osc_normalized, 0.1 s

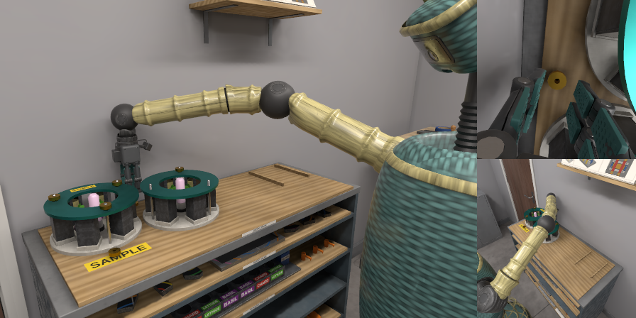R 948 55 965, 0 0 -100, -92 39 0, 39. Base. Camera 46 690 1362, 56 -78 -28, -81 -59 0

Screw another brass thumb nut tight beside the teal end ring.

[-0.001, 0.002, -0.005, -0.001, 0.004, 0.002, 0.31, 0.000, 0.000, 0.000]
